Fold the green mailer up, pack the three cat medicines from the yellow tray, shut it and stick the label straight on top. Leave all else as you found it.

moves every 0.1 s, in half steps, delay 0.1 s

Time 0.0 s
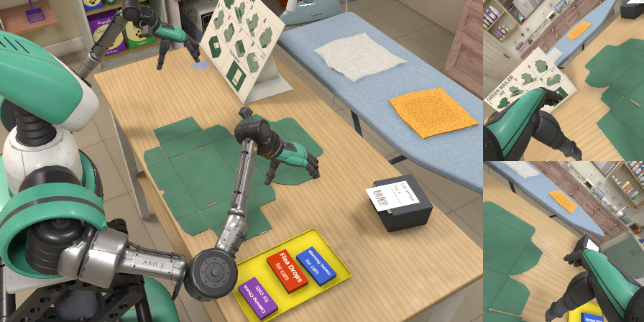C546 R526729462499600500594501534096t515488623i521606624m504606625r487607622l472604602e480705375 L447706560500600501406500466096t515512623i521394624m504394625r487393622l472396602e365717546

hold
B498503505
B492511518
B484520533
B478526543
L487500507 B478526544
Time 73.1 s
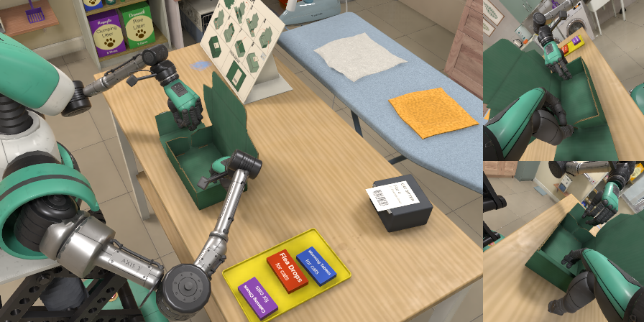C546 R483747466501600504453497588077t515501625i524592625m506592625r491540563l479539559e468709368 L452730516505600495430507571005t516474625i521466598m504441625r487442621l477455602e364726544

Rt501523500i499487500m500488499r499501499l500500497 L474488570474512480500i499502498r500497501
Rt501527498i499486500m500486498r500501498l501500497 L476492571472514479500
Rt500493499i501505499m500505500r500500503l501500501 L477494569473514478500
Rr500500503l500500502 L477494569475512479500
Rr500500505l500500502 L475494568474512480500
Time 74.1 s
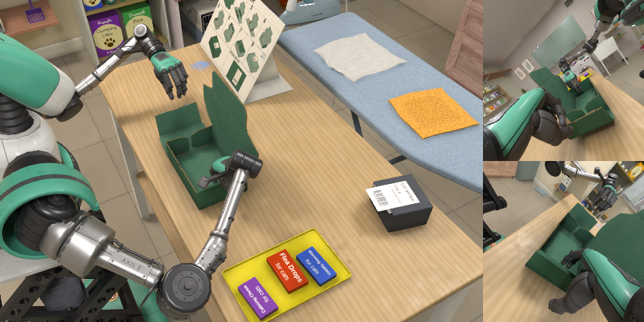C546 R483747466501600503453497588074t515503624i524591625m506591625r490540564l478539559e468709368 L442724543530584455454554570006t516475625i520468596m504439626r487437622l478455601e356729543

Rr500501507
L502502501500500500500t499497499i500499505m500489500r501512496l503507493
Rr499501506 Li501489511m500490499r502517492l505511491
Li501488511m500489499r502516492l504511491
Rr499502506 Lt500499500i501487511m500488500r502515490l503509490
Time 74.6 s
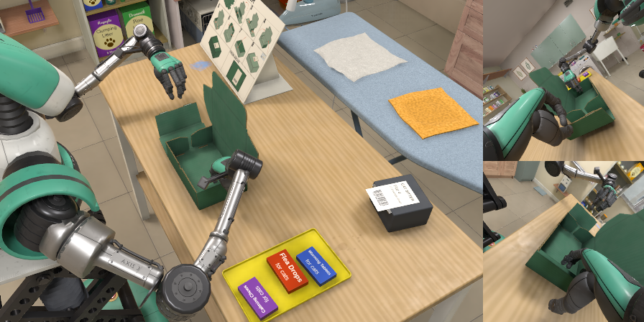C546 R483747466501600504453497588074t515503624i524591625m506591625r490539566l479539559e468709368 L442724543530585456454553571011t515473624i520462604m504430625r489451616l481463594e356729543

Li500486509r502514489l502506492
Rr500502505 Li500485508r502513489l502504493
Rr500502505 Li500484507r502512488l501502494
Li500484506r501510487l500501495
Li500487505r501507489l500500496
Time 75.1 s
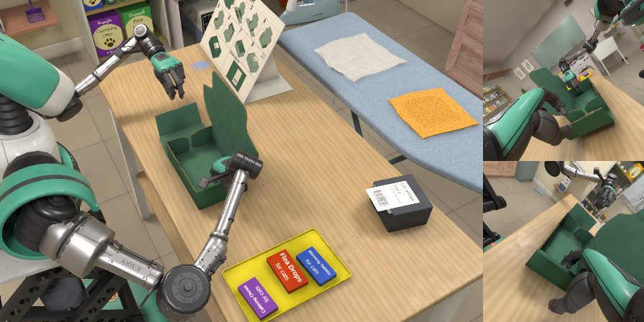C546 R483747466501600504453497588074t515503624i524591625m506591625r490539566l479539559e468709368 L442724543530585456453553571028t515472624i521440618m504420625r491471600l485472583e356729543

Rr500502504 Li500490504r500503492l500500496
Li500493503r500501494l500500495
Li500494503r500500494l499500495
Rr500502505 Li500494502r500500494l499500496
L503504504i501494502r500499495l499499496
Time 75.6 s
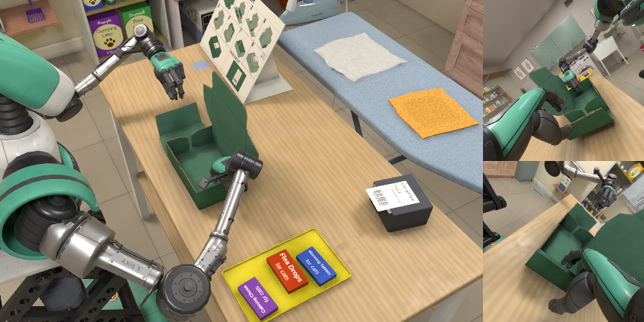C546 R483747466501600504453497588074t515503624i524591625m506591625r490540566l479539559e468709368 L442724543530585456453553571035t515473624i521425624m504420625r492476586l484472575e356729543

L492526525502500501500i500496501r500499495l500499496
Rr500502504 L476556553r500499495l500499496
L474586552508500506500r500499495l500499496
L488604528518500513500r500498495l499499496
L512598481528500521500r500498495l499498496
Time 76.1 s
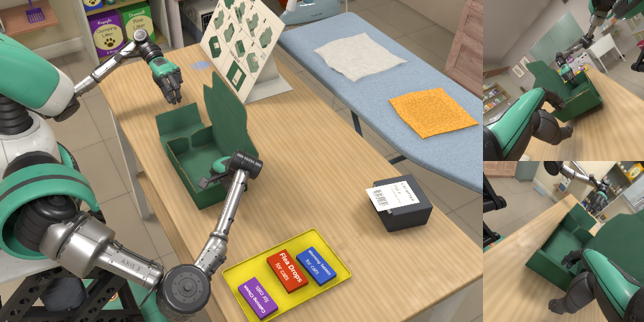C546 R483747466501600504453497588074t515503624i524591625m506591625r491540566l479539559e468709368 L438736551528587459452550572038t515473624i521420625m504420625r492474578l483470569e354729544

Rr499501505 L533576443531500522500r499498495l499498496
L535538439519500512500r499498495l499498496
L522506464499500497500r499498495l499498496
L510488485483500489500r500497495l499498496
L507484490478500487500r500497496l499498496
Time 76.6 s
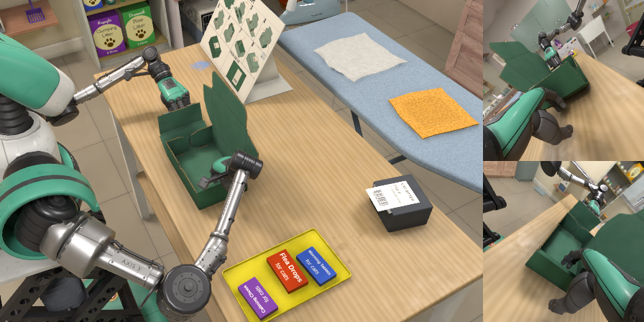C546 R483747466501600504453497588074t515503624i524591625m506591625r490541566l479539559e468709368 L443748542520593470449536578038t515473624i521420625m504420625r491471570l481467562e353732541

L510484489477500484500r500497496
L512486486473500482500m500499499r499497496l500499499
Rr500500505 L513486484470500480500m500498499r499497496
L512486481468500479500
L518482473468500479500m500498501
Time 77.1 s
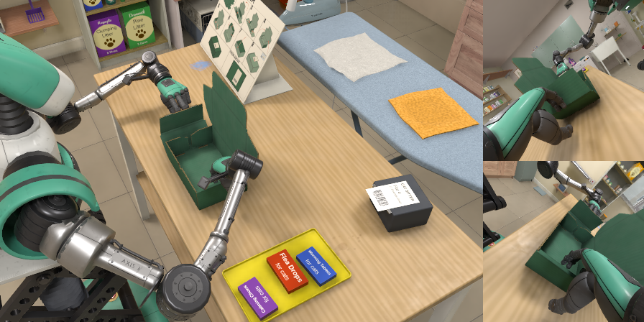C546 R483747466501600504453497588074t515503624i524591625m506591625r490540566l478539559e468709368 L446743537533580450456560567038t515473624i521420625m504419624r491466564l480465558e355736536

L525474459466500479500i501498500m500500501
Rr500501504 L532470445475500483500i501497501m500501501
L535472439i502496501
L535484439500506500500i501496501m500501500
L533498443506512505500i500498500
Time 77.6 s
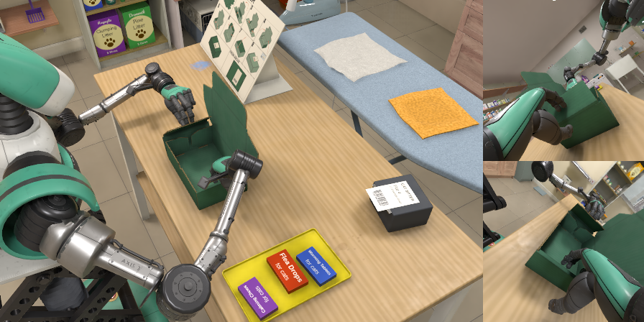C546 R483747466501600504453497588074t515503624i524591625m506591625r490540566l479539559e468709368 L452736525542564436465577554039t515473624i522418626m504419626r491466564l480465558e358742528

L527508455513512509500i499501499
L518508469522506513500
L511510483528502516500t500499500i499502500m500501499
Rr500501504 L507514490528500516500m500502499
L505524494521500513500t501498499i500501500m501502500
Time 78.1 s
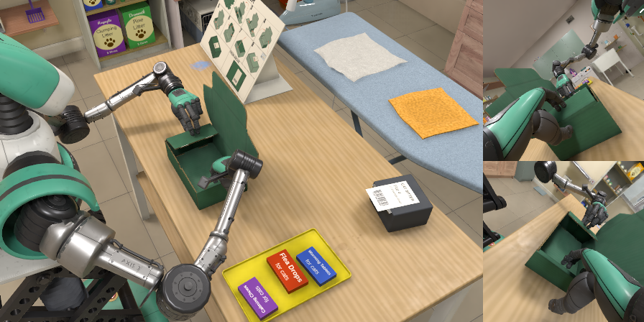C546 R483747466501600504453497588074t515503624i524591625m506591625r490540566l479539559e468709368 L456738517531578445462563568039t515473624i521419626m504419625r491466564l480465558e362740530

L504532497512500508500t501497499m501503500
L504536497506500505500t501495499m501502501
L503538499
L503536499503500504500
L504532497504500504500
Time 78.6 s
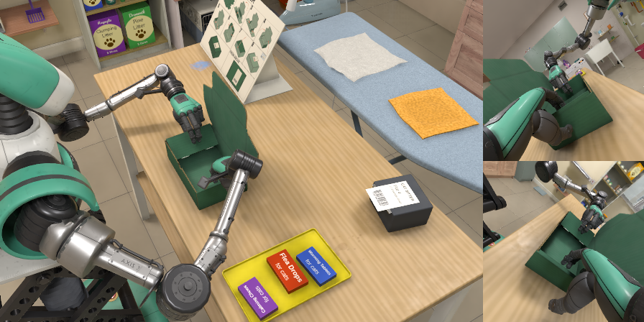C546 R483747466501600504453497588074t515503624i524591625m506591625r490540566l479539559e468709368 L456744516528583452459555573037t515472624i521419625m505420626r490466564l480465558e362739531

L504528496510500507500t500501501m499500500
L505528494513500511500t499503501m498500499r500500499
L506530492513500513500t499505501i500502500m497500499
L506532492513502515500i499502500m497501499
L506532492513502515500t499500500i499503500m499502499r500500502
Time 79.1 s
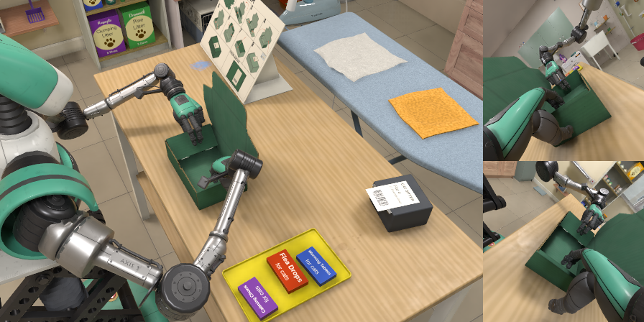C546 R483747466501600504453497588074t515503624i524591625m506591625r490540566l479539559e468709368 L456745516526588461457547577040t515474625i521419625m503419625r491466561l480465558e362738532

L505532494510502516500t500498499m501503500r500500505
L505532494506502514500m504503501r499499507
L504532496t501498500m502500501r499499509
Li501499500r499498509
Rr499501503 Lr499497509
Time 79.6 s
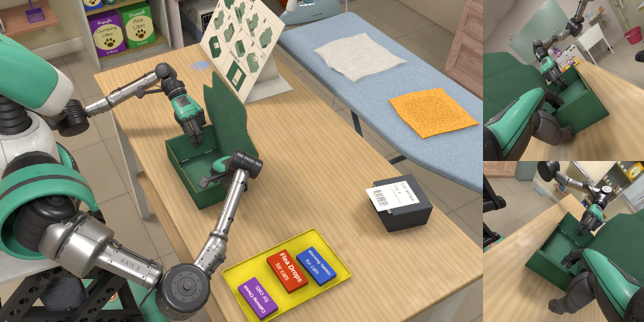C546 R483747466501600504453497588074t515503624i524591625m506591625r490540566l479539559e468709368 L457746516522592467455539580036t515473624i520422625m505421625r490466563l480465559e363737534

L504526496m500499500r499497508
Li500499500r500497506
L506526492504502511500r500498504
Rr500501504 L507526490509502513500r501499502
L507526490509502513500r501499501
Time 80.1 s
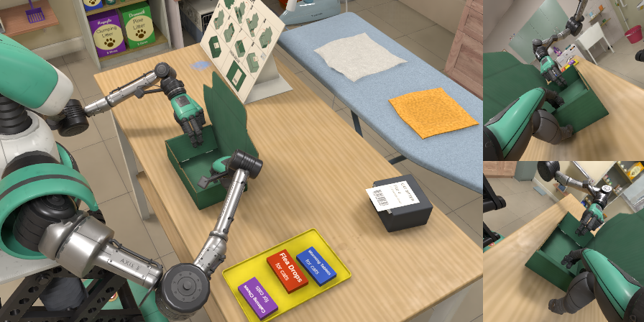C546 R483747466501600503454497589074t515503624i524591625m506591625r490540565l478539559e468709368 L456746516522593469455538581038t515472625i521420625m504420625r490465564l480465559e362737534

Lr500500501
Rr500501504 L505526494
Lr498500505
Lt500500499r498500507
L504520497510504516500r498499509
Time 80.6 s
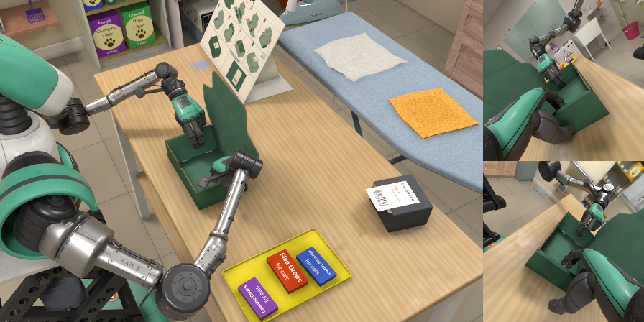C546 R483747466501600504453497588074t515503624i524591625m506591625r490540566l478539559e468709368 L457746516520594472454534582038t515473625i521420625m504420625r491466561l480465558e363736535

L501502498537506530500t499499499r499498510
L501492498549508536500
L503492499534506526500r500497507
Lt500500501r501498500
L500502504503500504500m499500500r502499493
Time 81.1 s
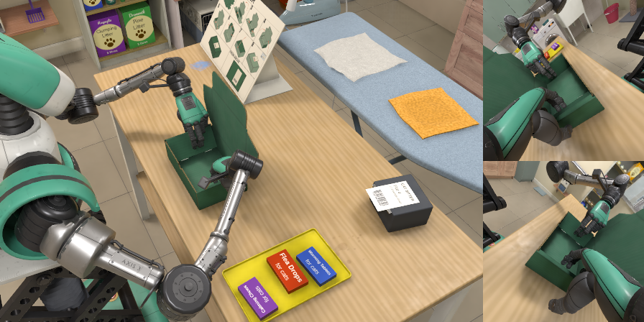C546 R483747466501600504453497588074t515503624i524591625m506591625r490540566l478539559e468709368 L456744516503600497454504588037t514472624i521420625m504420625r490465570l480465559e370730540

Lr503500490
Lr501501491
Rr500500504 Li500501500m500501500r500501497
Lt502483498i500499500m500499500r498501502
Li500512501m500512500
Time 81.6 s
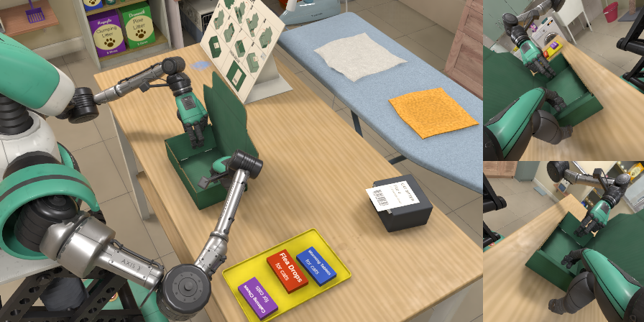C546 R483747466501600504453497588074t515503624i524591625m506591625r490540566l478539559e468709368 L456744517502600497453503588038t514472625i521419625m503419625r492465561l480465559e371729540

Li501511501
Lt501484496i502519497
Lt502479493i502519496
Lt502475490i501518495
Li499518494
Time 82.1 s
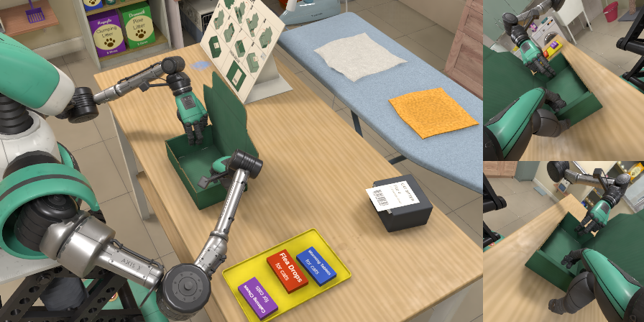C546 R483747466501600504453497588074t515503624i524591625m506591625r490539565l478539559e468709368 L455744518502600498453503588010t516459624i524436625m503431625r491465563l480465559e371729540

Lt501479491i497517493
Rr500501505 Lt500481491
hold
Rr500502505
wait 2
L506510496496502498500
L504520496495502497500
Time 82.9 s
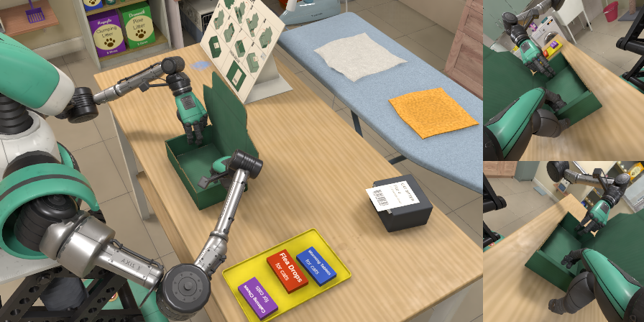C546 R483747466501600504453497588074t515503624i524591625m506591625r490540566l479539559e468709368 L455745518502600498453503588008t515458624i524439624m503431625r491465563l480465559e370729540

L504524497490500497500
L504530497488500496500t501494497r500500501
L503532499490500497500t502490496r500501502
L503532499491500500500t503484494
L502530501t504477491r499502504
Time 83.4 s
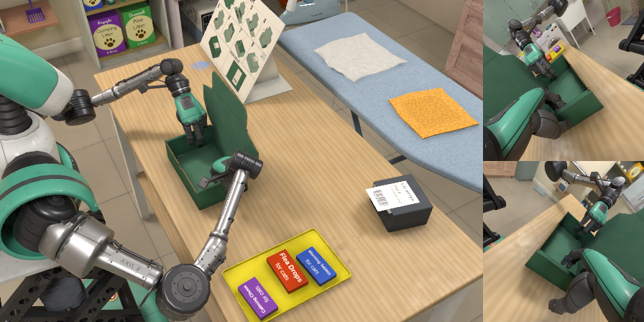C546 R483747466501600504454497588074t515503624i524591625m506591625r490540566l479539559e468709368 L456746517507599492454511588010t515462624i524442623m503431625r491465562l480465559e368731539

Lt504474489
Rr499501503 Lr499501504
hold
hold
Lt504476490i498511496r500499499
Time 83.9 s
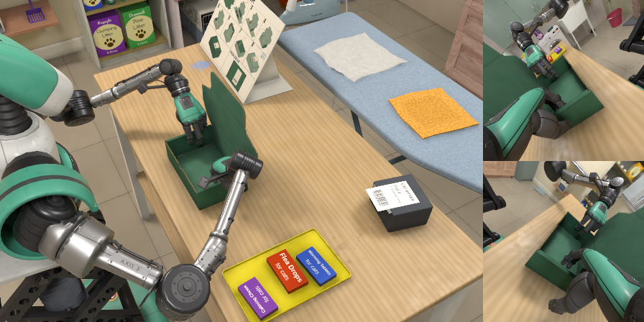C546 R483747466501600504454497589074t515503624i524591625m506591625r490540566l479539559e468709368 L456746517509599490454513588010t516461624i524442623m503431625r490466564l480465559e368731539

Lt503486495i499501501m500497501
Rr500500504 Lt501510502i501481505m500486502r500498500
Lt499537503i503463504m502473502r500497502l500499500
Lt499546500i500456499m503468499l500497501
Rr500500503 Lt499541496m503476497r500497503
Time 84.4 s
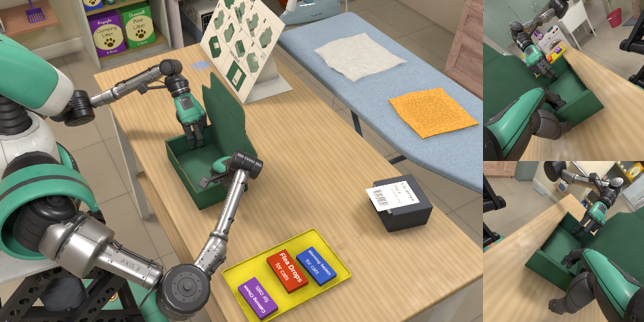C546 R483747466501600504454497589074t515503624i524591625m506591625r490540566l479539559e468709368 L456746517509599490454513588036t516471627i525424628m504418628r490464561l480465558e368732539

hold
Lm500496499l500499500
Lm500499500r500499505l500499500
Lt500501500r499498506
R500522500 L501526503507500513500
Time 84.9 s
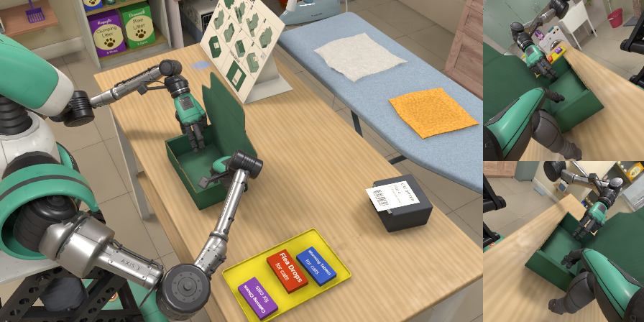C546 R483747466501600504453497588074t515503624i524591625m506591625r490540566l479539559e468709368 L456746517509599490454514588096t515512623i523398626m506394625r491462561l479461559e367732539

R500528500 L500526504516500517500r499498507
R500530500 L501526503516500517500
Lr500498507
R501528498r500501505 L502528501r500498508
L502528501500502509500r500498509
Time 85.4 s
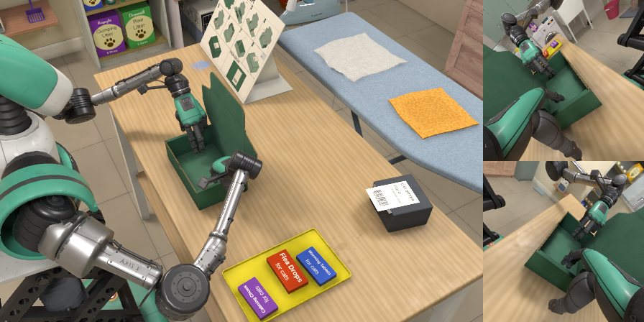C546 R483747467501600504453497588074t515503624i524591625m506591625r490540564l479539559e468709368 L455746518505600498453504588096t515512623i523398626m506394625r490461562l479461559e369730540

Lr500497509
R499512497t500504500i500496500m500496500r500501503 L504520500t500496501i500502500m500505500r500498506
R496468496t500510500i500495500m500495500r500501501e509480500 L504496500t500490501i500508500m500511500r500499503
R495428488496502504500t501526498i499488500m500488499r500501498l500500498 L504468500t500489501i500508499m500512500
R499398475496514503500t502541492i499480498m499480496r500500497l501500497 L503434499t500494500m500505500
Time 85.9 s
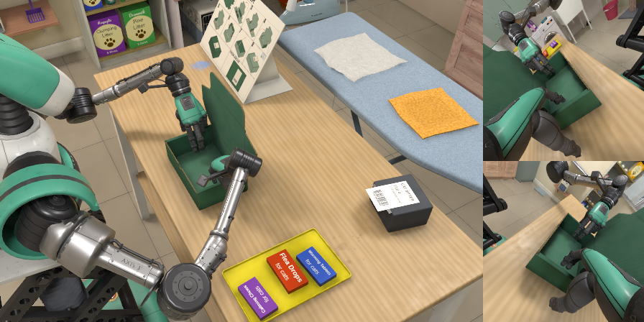C546 R483744466500600502453498588064t515509624i524587625m506587625r490541566l479539559e468708368 L456745518503600499454503589087t515505624i523405627m506401625r490460566l479461559e369730540

R502412452497528501500t499493500i500502500m500502500r500500501l500500501 L489416508497496501500t500495500i501500499m500505500
R510448427499544502500r500500502l500500502 L469426531491488496500t500496500i501500500m500503500
R521486408499554502500l500500502 L452446556485480490500t500486501i500506501m500508500r500500498l500500499
R531506402499560502500t500489500r500500501 L442462572481474488500t500498500i500501500m500501500r499500500l500500501
R544510403500560500500 L438470574479472487500i500501500l500500501
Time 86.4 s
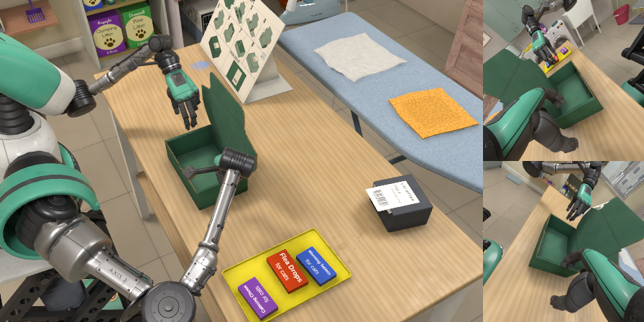C546 R486729450500600501484499599064t515508625i524587625m506587625r490541566l479539559e464698353 L449728525507599492446511583069t515494625i524410626m506410625r490460565l479461559e368726544

R561514405500558500500 L437472576479474487500m500498500r500500501l500500501
R581518409497554501500 L446478563483478489500
R599522418497548501500 L469488536492486494500
R610526428497542501500 L492498512
R616528433500538500500
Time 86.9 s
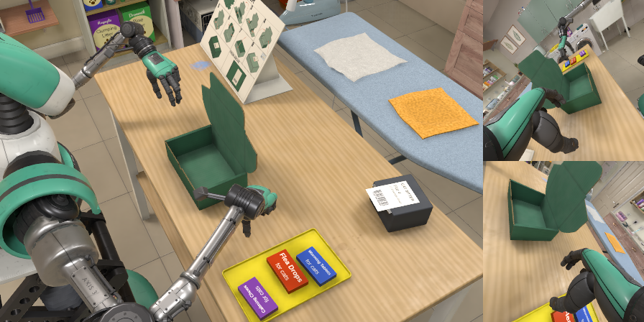C546 R504733427500600501531499595066t515507624i524587625m506587625r490541566l479539559e451687335 L438723539519596481434526570073t515497624i524409626m506409625r490460566l478461560e350727545

R616528433500538500500
R615524435498538499500e513510513
R613522436498536499500
R615524435499536497500
R599524445498532499500
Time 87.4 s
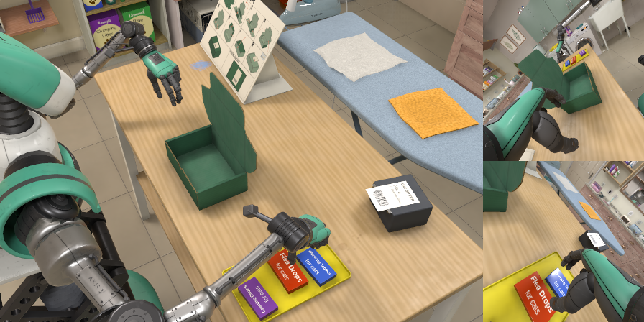C546 R533739410499600501560500580066t515507624i524587625m506587625r490541566l479539559e454689338 L438723539518597482434526570073t515497624i524409626m506409625r490460566l478461560e350727545

R558514469498520499500
hold
hold
hold
hold
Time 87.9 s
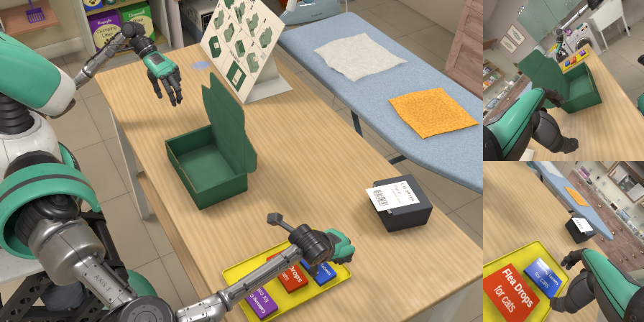C546 R543741404500600500569500572066t515507624i524587625m506587625r490541566l479539559e457693342 L438723539518597482434526570073t515497624i524409626m506409625r490460566l478461560e350727545

hold
R500500500
R496498498 L498500499
hold
L498498499
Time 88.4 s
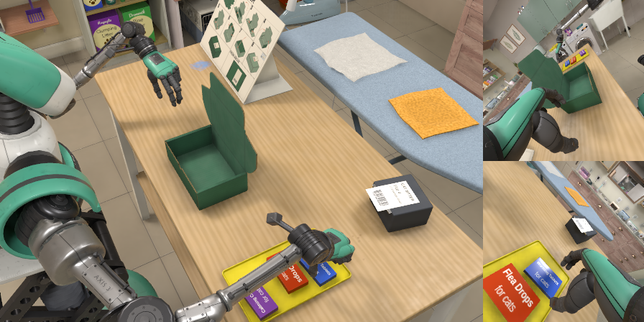C546 R543741404500600500569500573066t515507624i524587625m506587625r490541566l479539559e457692341 L438723539518597482434526570073t515497624i524409626m506409625r490460566l478461560e350727545

hold
hold
hold
R503520508
R503542517500498500500
R503558517
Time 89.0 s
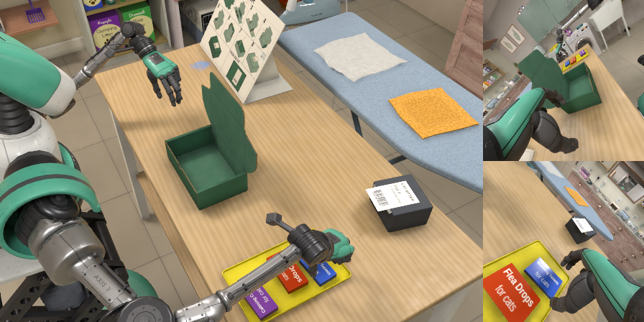C546 R543742405500600500569500572066t515507624i524587625m506587625r490541566l479539559e457693342 L438723539518597482434526570073t515497624i524409626m506409625r490460566l478461560e350727545

R501556507
R502544501
R500528500 L498500499
R500512500
R498508499
